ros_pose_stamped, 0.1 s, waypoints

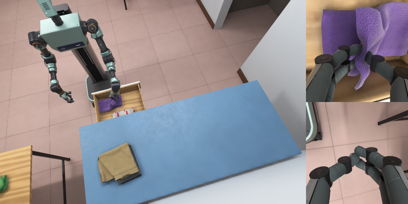R 384 -241 669, 25 23 -94, 97 -7 24, 0, tips 0 -5 144, 12 4 147, -12 3 147. L 531 220 752, -1 -27 -96, -1 -96 27, 2, tips 0 18 144, 12 -2 147, -12 0 145. Base. Camera 1357 450 2301, -40 8 -91, 27 96 -4
right_pose: {position: {x: 0.3842, y: -0.2408, z: 0.6685}, orientation: {x: 0.712, y: 0.681, z: 0.173, w: 0.004}}
right_gripper: {position: 0.0000}
right_thumb: {thumb_x: 0.0000, thumb_y: -0.0046, thumb_z: 0.1435}
right_index: {index_x: 0.0115, index_y: 0.0042, index_z: 0.1466}
right_middle: {middle_x: -0.0115, middle_y: 0.0033, middle_z: 0.1469}
left_pose: {position: {x: 0.5305, y: 0.2199, z: 0.7519}, orientation: {x: 0.990, y: -0.007, z: -0.002, w: 0.138}}
left_gripper: {position: 0.0017}
left_thumb: {thumb_x: 0.0000, thumb_y: 0.0180, thumb_z: 0.1441}
left_index: {index_x: 0.0115, index_y: -0.0016, index_z: 0.1466}
left_middle: {middle_x: -0.0115, middle_y: 0.0001, middle_z: 0.1451}
base: {forward: 0.0000, left: 0.0000, turn_left: 0.000}

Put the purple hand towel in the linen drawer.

right_pose: {position: {x: 0.3842, y: -0.2407, z: 0.6685}, orientation: {x: 0.712, y: 0.681, z: 0.173, w: 0.004}}
right_index: {index_x: 0.0115, index_y: 0.0027, index_z: 0.1464}
right_middle: {middle_x: -0.0115, middle_y: 0.0008, middle_z: 0.1458}
left_pose: {position: {x: 0.5308, y: 0.2354, z: 0.7359}, orientation: {x: 0.990, y: -0.010, z: -0.001, w: 0.140}}
left_gripper: {position: 0.0000}
left_thumb: {thumb_x: 0.0000, thumb_y: -0.0072, thumb_z: 0.1318}
left_index: {index_x: 0.0115, index_y: 0.0199, index_z: 0.1342}
left_middle: {middle_x: -0.0115, middle_y: 0.0174, middle_z: 0.1348}
base: {forward: -0.0002, left: -0.0004, turn_left: 0.000}
